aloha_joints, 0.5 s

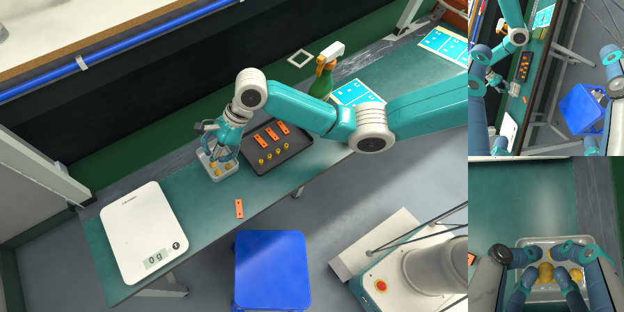R joints 32 27 44 75 18 -89 101, 529 -611 79, 52 -2 -85, -63 -68 -37, 20, tips 0 -14 122, 15 0 121, 0 20 123, -20 0 123. L joints 54 35 -26 97 -65 87 -156, 402 61 295, -38 -80 -47, -82 53 -24, 126, tips 0 73 123, 73 0 123, 0 -73 123, -73 0 123. Torso joints 407. Camera 631 -283 683, -21 -43 -88, -85 53 -6
[0.940, 0.605, -0.448, 1.698, -1.138, 1.521, -2.730, 1.00, 0.000, 0.073, 0.123, 0.073, 0.000, 0.123, 0.000, -0.073, 0.123, -0.073, 0.000, 0.123, 0.564, 0.477, 0.764, 1.305, 0.316, -1.561, 1.754, 0.16, 0.000, -0.014, 0.122, 0.015, 0.000, 0.121, 0.000, 0.020, 0.123, -0.020, 0.000, 0.123, 0.407]

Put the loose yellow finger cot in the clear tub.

[0.940, 0.604, -0.448, 1.697, -1.138, 1.521, -2.730, 1.00, 0.000, 0.073, 0.123, 0.073, 0.000, 0.123, 0.000, -0.073, 0.123, -0.073, 0.000, 0.123, 0.559, 0.485, 0.766, 1.245, 0.343, -1.522, 1.694, 0.04, 0.000, -0.014, 0.121, 0.014, 0.000, 0.121, 0.000, 0.015, 0.121, -0.015, 0.000, 0.121, 0.407]
